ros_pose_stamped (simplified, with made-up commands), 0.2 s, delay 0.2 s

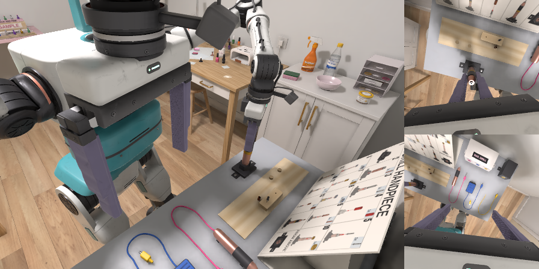R 388 -208 355, 0 0 -100, 0 -100 0, 128. L 410 210 120, 1 0 -100, 15 -99 0, 27. Base. Camera 556 -362 588, -39 69 -61, 85 52 4
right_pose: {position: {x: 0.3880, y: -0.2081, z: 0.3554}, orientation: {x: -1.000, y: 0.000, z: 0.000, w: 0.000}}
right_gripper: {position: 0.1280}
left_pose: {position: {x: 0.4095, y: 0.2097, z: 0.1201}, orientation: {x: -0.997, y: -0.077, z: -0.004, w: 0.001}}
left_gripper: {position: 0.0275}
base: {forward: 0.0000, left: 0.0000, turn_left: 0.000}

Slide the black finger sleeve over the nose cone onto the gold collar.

right_pose: {position: {x: 0.3880, y: -0.2080, z: 0.3557}, orientation: {x: -1.000, y: 0.000, z: 0.000, w: 0.000}}
left_pose: {position: {x: 0.4094, y: 0.2099, z: 0.1194}, orientation: {x: -0.997, y: -0.075, z: -0.004, w: 0.001}}
left_gripper: {position: 0.0395}
